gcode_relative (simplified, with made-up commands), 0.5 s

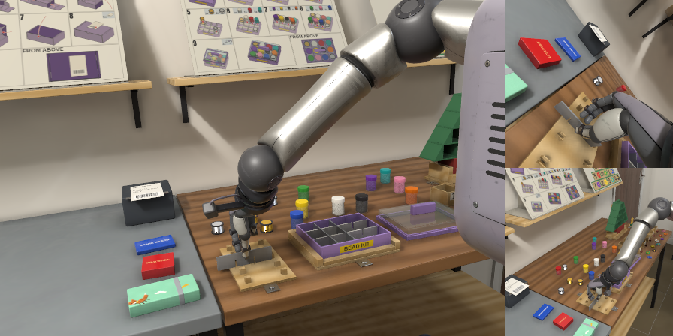R 499 149 36, 0 0 -100, 100 -2 0, 10, tips 13 28 105, 20 51 105, 6 51 105, -8 34 56. Base. Camera -138 321 367, 92 -29 -26, -32 -95 -7

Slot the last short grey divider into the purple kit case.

G91 G1 X-2.1 Y0.6 Z0.5 A0.0 B0.0 C0.0 S0.0
M100 (thumb) 0.1 -0.6 -0.2
M100 (index) 0.1 -5.5 0.2
M100 (middle) 0.1 -1.4 0.4
